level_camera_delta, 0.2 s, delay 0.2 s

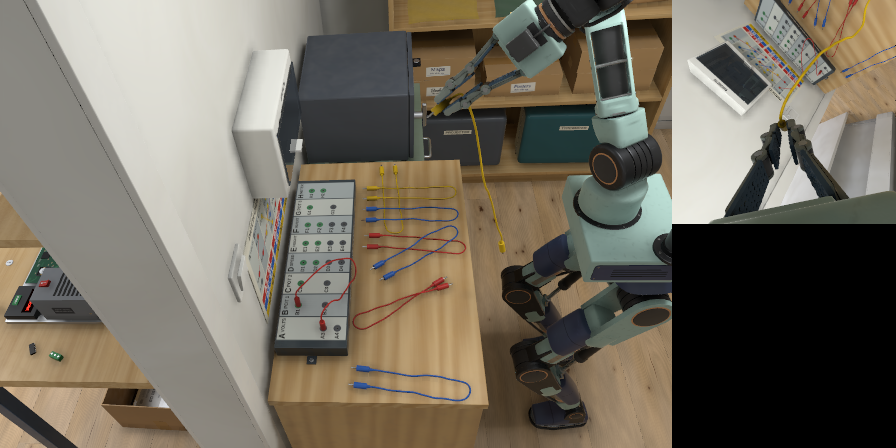R 133 599 775, -73 68 2, 57 63 -53, 13. Base. Camera 2005, -7 75 65, 100 10 0

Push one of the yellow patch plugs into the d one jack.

R500500500500500500487 B500500500
